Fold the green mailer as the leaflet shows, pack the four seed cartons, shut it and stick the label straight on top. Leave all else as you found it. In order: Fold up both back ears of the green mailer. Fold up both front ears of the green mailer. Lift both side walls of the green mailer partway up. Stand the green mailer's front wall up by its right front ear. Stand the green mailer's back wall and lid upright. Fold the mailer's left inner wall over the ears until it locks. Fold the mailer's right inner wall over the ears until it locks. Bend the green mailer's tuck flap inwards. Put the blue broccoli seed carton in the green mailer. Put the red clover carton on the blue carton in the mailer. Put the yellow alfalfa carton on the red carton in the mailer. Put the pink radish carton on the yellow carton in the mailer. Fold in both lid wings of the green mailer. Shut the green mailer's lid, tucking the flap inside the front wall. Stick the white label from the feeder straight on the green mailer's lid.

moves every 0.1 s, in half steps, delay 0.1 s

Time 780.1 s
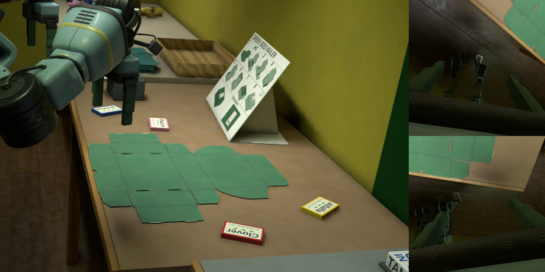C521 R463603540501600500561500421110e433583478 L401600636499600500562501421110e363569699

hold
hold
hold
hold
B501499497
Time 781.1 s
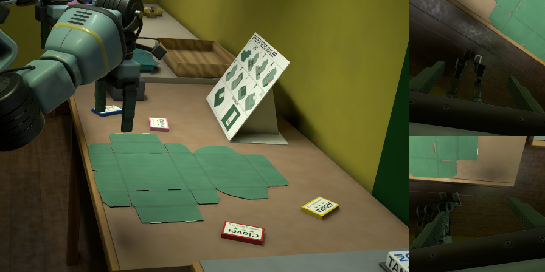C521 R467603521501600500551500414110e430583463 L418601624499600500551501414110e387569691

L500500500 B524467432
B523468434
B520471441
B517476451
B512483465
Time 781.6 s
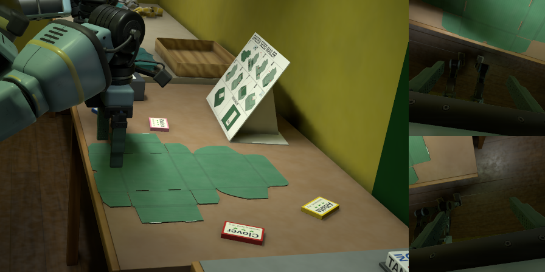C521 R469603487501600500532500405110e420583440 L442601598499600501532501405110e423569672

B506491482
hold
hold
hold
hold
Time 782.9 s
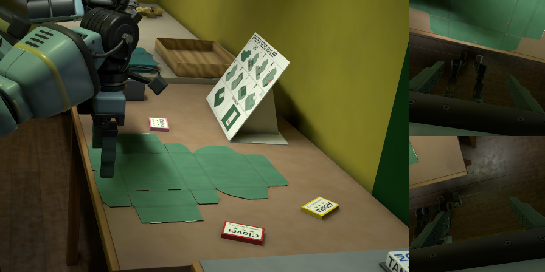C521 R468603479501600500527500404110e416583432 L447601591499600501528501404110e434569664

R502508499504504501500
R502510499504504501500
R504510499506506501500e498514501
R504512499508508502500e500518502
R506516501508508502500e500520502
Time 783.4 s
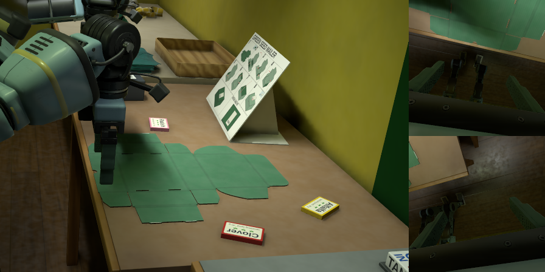C521 R469606479500600505522505403110e415586432 L447601591499600501528501404110e434569664

R506518501509508504500e500520502
R508518502510508502500e498520501
R507522504510508502500e496522501
R508526508511508505500e501526504
R510526511513508505500e501528504
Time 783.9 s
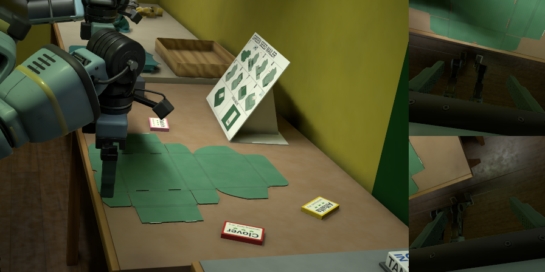C521 R470610479498599513515513402110e415590432 L447601591499600501528501404110e434569664

R511528513514508503500e502530507
R512530517514508503500e508534510
R515530522513506505500e512534511
R516530527515504506500e514532512
R517530533515504506500e517534514
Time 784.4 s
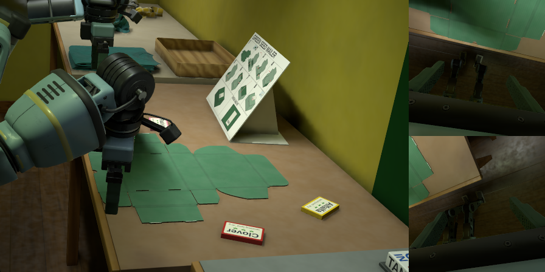C521 R474618483494597525508525404110e416599435 L446601591499600501528501404110e434569664

R517532539515504506500e521536517
R521530542513504505500e524534520
R521530548513502505500e527534523
R522528555513500505500e533530526
R523526559513498507500e537528527
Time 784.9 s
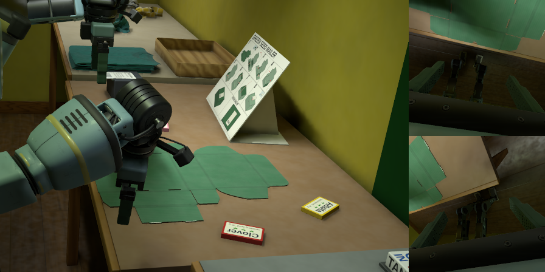C521 R479626494490592538503538408110e422607439 L447601591500600501528501404110e434569664

R522522563511496507500e540524530
R521520567509496504500e540522530
R521518569509496504500e542516533
R520516573507494504500e545512535
R519510575503492503500e549504536
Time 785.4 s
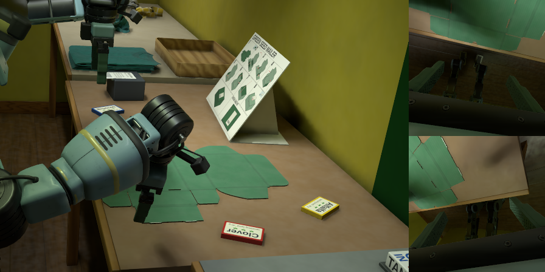C521 R485633513482587546504548412110e436614450 L447601591499600501528501404110e434569664

R517508574501492502500e549500536
R516506572500492500500e548494538
R514506571500492500500e546490538
R514504569498490500500e548484538
R513502565494490499500e546478538
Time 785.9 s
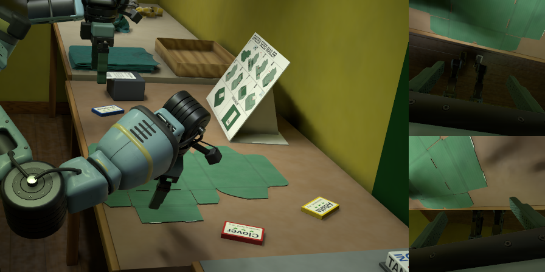C521 R490635533477586545510548413110e449612460 L447601591499600501528501404110e434569664

R512500561493492496500e544474537
R509498556491492496500e541470536
R511500550491492494500e539468536
R512498546489494493500e537464536
R511500540487494493500e533462533
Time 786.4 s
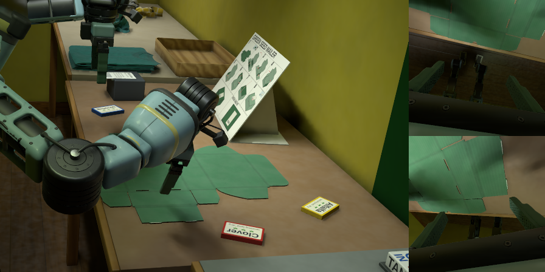C521 R493635548477591536519540410110e461604471 L447601591499600501528501404110e434569664

R513496532488494491500e531458532
R514496528488496491500e527460531
R515496522486498490500e524458528
R516496518486498490500e521456526
R517496514488498491500e517456523
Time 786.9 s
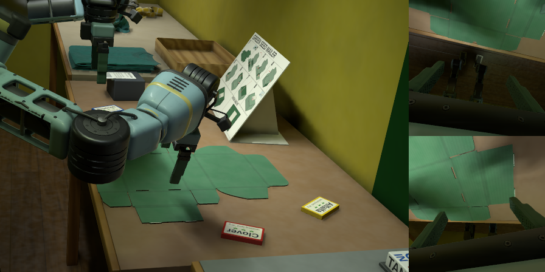C521 R497634556483596523525526407110e468593479 L447601591499600501528501404110e434569664

R516496510488498491500e515464524
R517494506488498491500e510464517
R518494504488500489500e510466519
R518494500490500489500e507468514
R516494500492500492500e505470512
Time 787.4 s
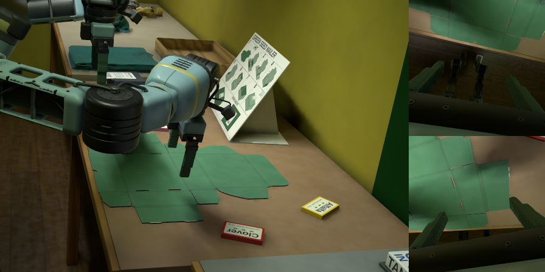C521 R501633559492599512528513405110e471583484 L447601591499600501528501404110e434569664

R513494499491500494500e504474509
R513494499491502494500e503476511
R511494498493502494500e502480509
R509496498495500495500e500486502
R507498498e501488504
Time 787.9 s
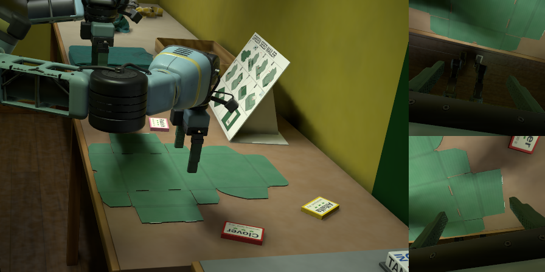C521 R505631558498600505528505404110e472577487 L447601591499600501528501404110e434569664

Re500496500
R502498500
hold
hold
hold
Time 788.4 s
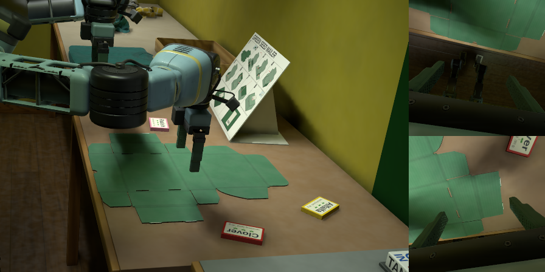C521 R505631558499600504528504404110e472577487 L447601591499600501528501404110e434569664

R503506505 L513514513e491494519
R508512510 L528530529e483488535
R512518517 L544546548498500500500e476490550
R513526522498500500500 L555560561e478514548
R515524524 L562562566e478528548
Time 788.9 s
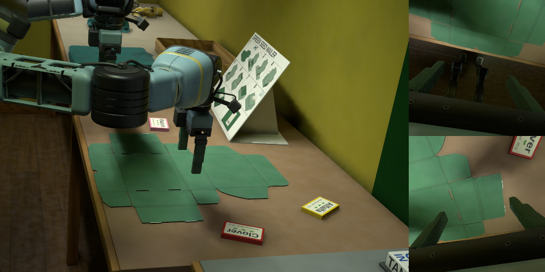C521 R507634561499600504528504404110e473578491 L454608599499600500528500404110e430569673

R515526524 L564566567498500500500
R517524525 L564566567
R517526525 L564568569499500498500
R517528525 L564568569
R515528524 L564566569499500498500
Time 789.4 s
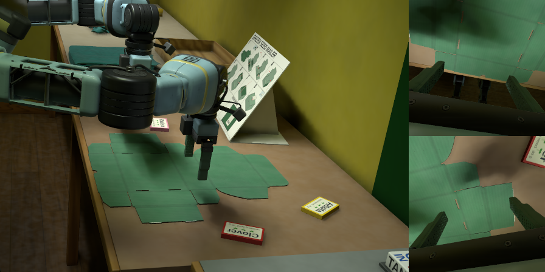C521 R512641567499600503528503404110e475582500 L471626617500600498527499404110e426580681

R513528522 L564566567
R515528522 L562566566
R515528522 L562568566499502498500
R513528522500502498500 L562566566
R512524517 L554556558
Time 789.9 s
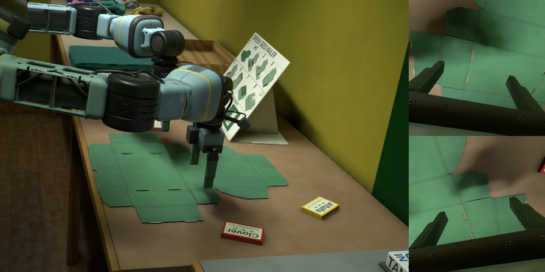C521 R515648573499600503528504404110e475585506 L486643634500600497527497404110e424587683

R509520514 L543544543
R506514510 L532530530
R504510507 L520520519
L510508509
hold
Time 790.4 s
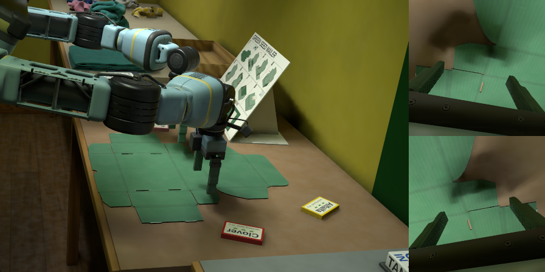C521 R518653577499600503527503404110e475588511 L497654645501600497526497404110e426593679

hold
hold
R502514500 L500516500
R503530503 L500534500
R503542505e499516514 L500550500
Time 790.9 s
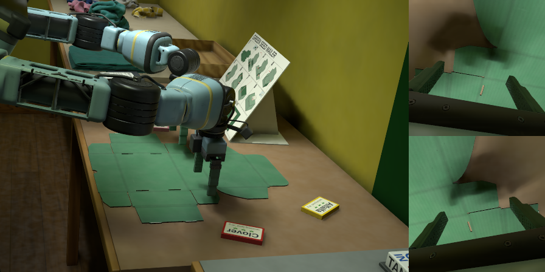C521 R518656577499600503527503404110e475590512 L497658645501600497526497404110e426595679

R503544505e499516514 L501550502500498500500
R504534501 L502538500
R502518500 L500520500
R502508500
hold
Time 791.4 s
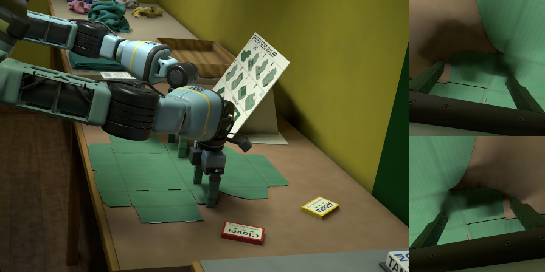C521 R519662577500600503527503404110e475593515 L497665645501600498527497404110e426598677

L500508498
hold
R501506502
R500504508 L502506492
R497504514 L505504487
R496502518 L507502481496500499500
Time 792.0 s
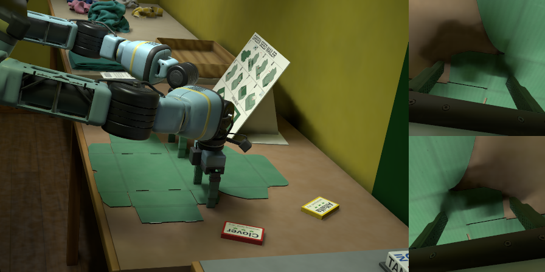C521 R519662578500600502527502404110e475593516 L497665645501600498527498404110e427598677

R496500518 L507500481
R497488514504498501500 L504488484496500499500
R499474506506500501490 L502474490494500499490
R498462508510500502500 L502462492488500497500
R495458511516498504481 L501456488485502494477e491482520
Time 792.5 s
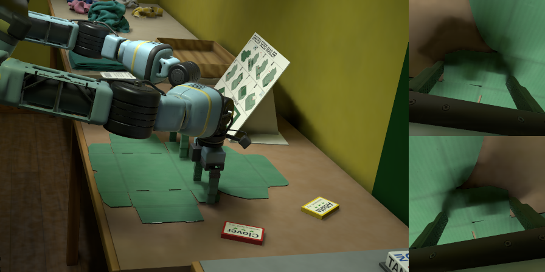C521 R519659579499600504526504404102e475591515 L498662644501600496528496404102e426597677

R494456515519498507500 L502454484481502493500e489484522
R490456526523498508480 L507456473477502492480e492490517
R489466530523498508500 L507466469477502494500
R485476544523498508483 L510476457477502494482
R485490546523500508500 L511490453477502494500
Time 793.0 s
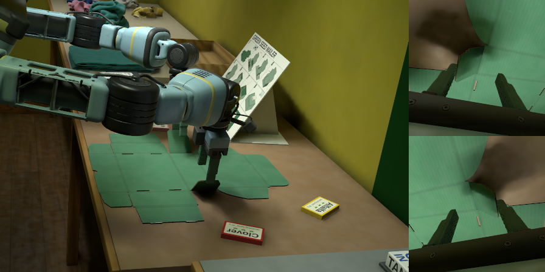C521 R518647581496599516527517405069e475588510 L498650642505599484527483405069e424593681

R484506550523500508488 L512506449477502494489
R484522548523500508500 L512522451476500496500
R487536544522500509497e497530505 L511536455478500497496
R489550536519500509500 L509550461478500497500
R491558529517500506500 L507558469482500498500
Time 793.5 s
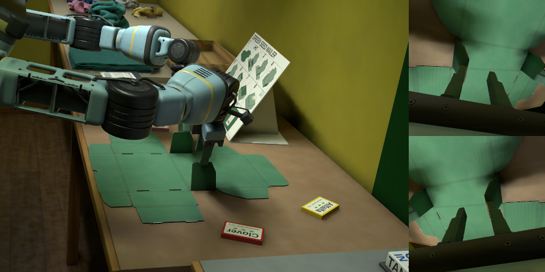C521 R514643593491593535526536410039e475590511 L501646630511593466525464410038e425596680

R493534531518500504500 L511538472483500494500
R492530523512500503500 L506530477489500495500
R494534517506500501500 L502534482494500499500
R497532512 L503530488
R499520506 L501522494
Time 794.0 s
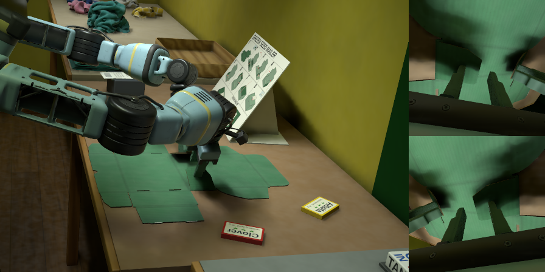C521 R512656600487589545524546415040e473600514 L503659623513588455524453415040e424606676

R500504500500500500507 L500506498500500500508
R501482494496500499500 L499482506504500501500
R503458480488500497528 L494458517512500503529e505464514
R503446453479500493500 L478446540521500505500e500448527
R492452432469500491521 L455450551529500509521
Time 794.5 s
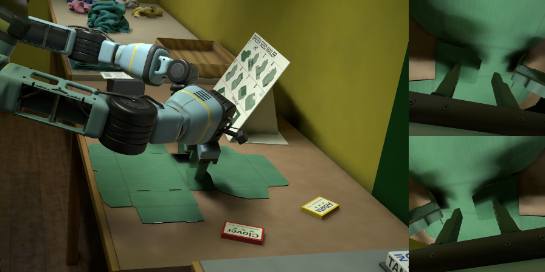C521 R513653598489590541524543413062e474597513 L503656625512590459525457413062e425602677

R455470430471500493500e503454445 L425470538529500509500
R419492435479498495513e498470432 L398492513523500508513
R400504437482498496500e493482428 L383506501519500507500
R394508437482500498509e490486438 L379510498517500506509
R394516437482500498500e490492448 L379516498517500506500
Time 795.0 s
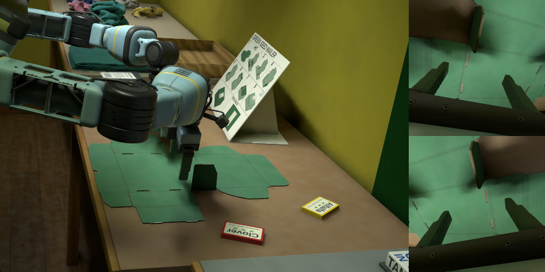C521 R496647579496598519527519406102e474586495 L478650632506598482527481406103e414595693

R396524438482500498505e488498454 L381524498515500506505
R403532442484500498500e489506462 L387534498515500506500
R414538448486500499500e491512471 L402540497513500505500
R438548467e494520484 L431550496
R467552484496500501500 L466554498503500503500
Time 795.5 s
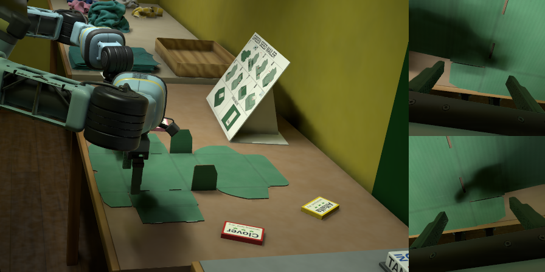C521 R471655564499600505527505404109e471589486 L449658631502600496528495404110e406598699

R488540497 L488542499
R496524499 L496524499
R498510500 L500510498
L500506498
hold
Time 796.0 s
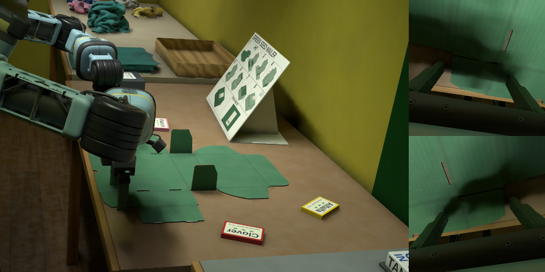C521 R468663563499600503527503404109e471592486 L446665631501600497528497404110e406601698

hold
R500504508 L502504492
R499506514500498500500 L506504485
R498504518 L507502481
R498502516 L506500483
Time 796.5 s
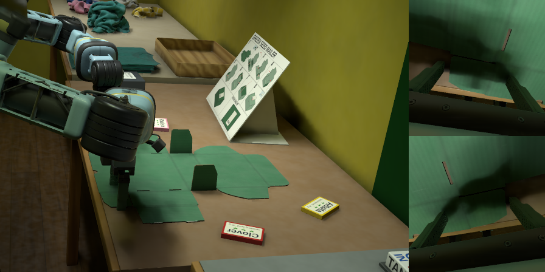C521 R468663564499600502527502404110e471592488 L447665630501600498528498404110e407601697

R499490514506500501500 L505488489
R500476508508500502490 L502474492494500499490
R498462508512500503500 L502462490488500497500
R497458512516500504479 L503458488482502496478
R496456516519498505500 L504456484479502493500e481482518
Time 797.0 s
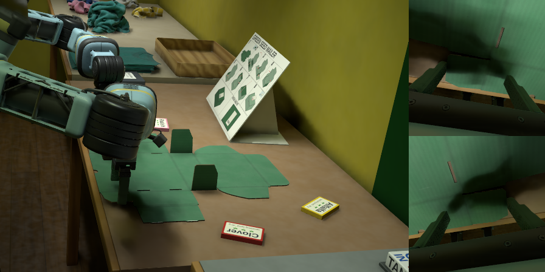C521 R468659565499600504527505404102e471590487 L447660629501600496528496404102e407599698

R492458527525498506479 L507458473475502492479
R491466531525500506500 L507466469475502494500
R488476542527498508481e497500489 L512476458473502493482
R487490546527498508500 L513490454473502493500
R486506550527498508489 L514506450475500494488
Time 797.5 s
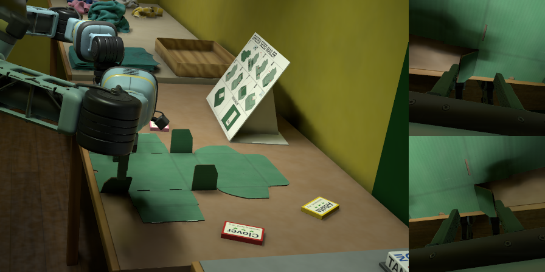C521 R467646568496598518526519405055e470586481 L448648626506598482527481406056e403595702

R486522548525498508500 L514522452475500494500
R487536544522500509496 L513536454477500494497
R491550539520500509500 L511550462479500495500
R493558531517500506500 L507558469480500497500
R492536533518500504500 L511536470483500494500
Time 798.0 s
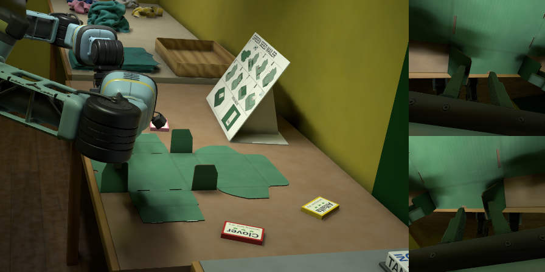C521 R464650581489592538525540412040e469595483 L451652614511592462526460412040e403604700

R490532524514500503500 L506532475489500495500e498518493
R494532517 L504532482
R498530510 L505530489
R499520506 L503520495
R500510502 L500510498
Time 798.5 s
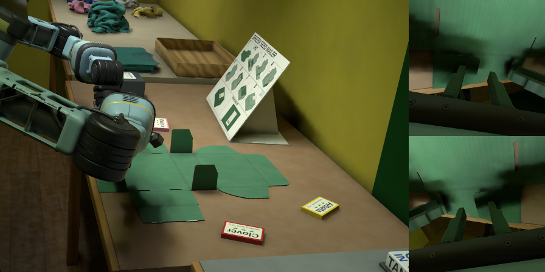C521 R462658586487589545525546415040e469600485 L453659609513589455525454415040e403607698

hold
hold
R503482497496500499508e506480501 L500482508504500501507
R510456486488500497528 L499456522510502502528
R527444465477500492500 L503442548521500507500
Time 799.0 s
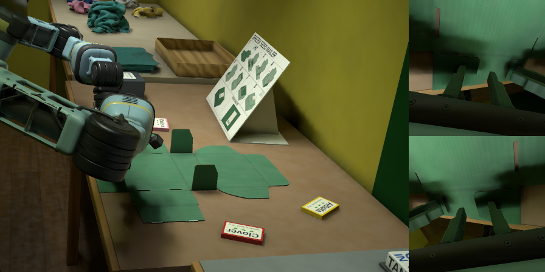C521 R463655585488590542525544414049e470596485 L453657610512590458525456414053e404604698

R546452447467500490524 L510450570533500510519
R576476448467500490500 L536476583535500510500
R596502453471500493514 L555502589529500509514
R588522435475500494500e500484492 L537520603525500508500e494480509
R567528409479500495512e488488464 L507528615521500505513e469484527
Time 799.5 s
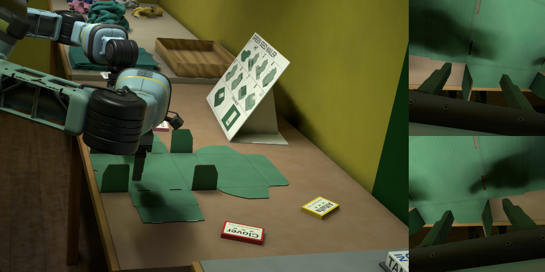C521 R480648572495598518527518405094e471587486 L461651630505598482527481405093e406595699

R553530398481500493500e481496450 L491530615518500504500e455490532
R546534404485500494500e482502457 L489532604516500504500
R532544436489500495500 L495542573512500503500
R516550469 L498552534
R504538491498500500500 L499540512
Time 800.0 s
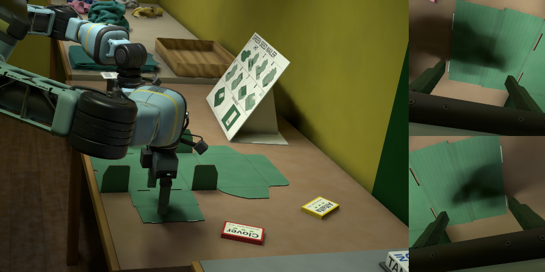C521 R492658550499600504527504404105e467589477 L459660655501600495527495404106e398596705

R500524498500500500495 L500524502502500500494
R499512504 L501510496
R498504508500500500494 L502504492500500500495
R498504510 L504502493
R495502511498500500500 L504502493502500500500
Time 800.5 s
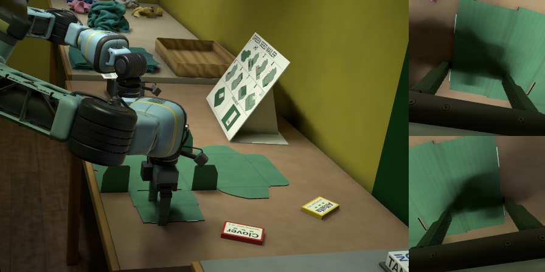C521 R492662549500600503527503404095e468590477 L459665656501600497527496404095e398597704

R498498510488500497500 L502496492512500503500
R498492510479498495497 L502488492523500508496
R497486512471498491500 L502484490531500509500
R495484513467498490492 L505482487533500508493
R494478517469498493500e521478567 L506478483529500507500e553482461
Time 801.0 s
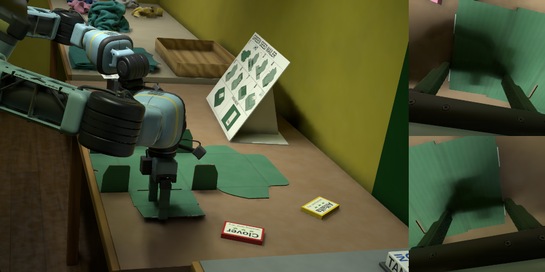C521 R493660550505598483526482405089e472587488 L459662656495598517527518405088e408595698

R492472527481498495495 L509470471519502505495
R489462538510500502500 L511462462490502498500
R486460550536500511485 L514460452464502489485
R486474550542498512500 L514474452458502488500
R486500548538498511477 L513498454462502489478
